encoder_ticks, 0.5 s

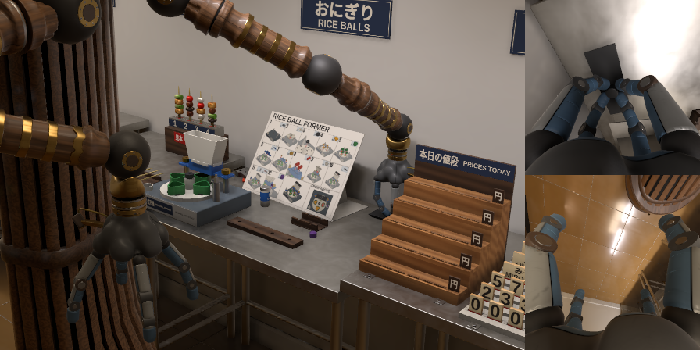R joints 107 84 -126 141 57 -73 2, 301 -444 240, 0 0 -100, 77 64 0, 195, tips 0 -110 179, 109 0 179, 0 109 179, -109 0 179. L joints 13 63 105 47 -78 -61 30, 641 677 31, 0 0 -100, 10 -99 0, 22, tips 0 21 179, 21 1 180, 0 -20 180, -19 1 181. Torso joints 517. Base. Camera 859 -1475 883, -28 90 -33, 96 29 1
3262,3008,610,3657,2695,1216,2070,195,0,-110,179,109,0,179,0,109,179,-109,0,179,2191,2764,3244,2583,1159,1353,2384,22,0,21,179,21,1,180,0,-20,180,-19,1,181,517,0,0,2048

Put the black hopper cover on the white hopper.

3262,3008,610,3657,2694,1216,2069,195,0,-110,179,109,0,179,0,109,179,-109,0,179,2181,2774,3252,2607,1158,1347,2371,3,0,3,170,-3,0,165,0,3,165,6,0,164,517,0,0,2048
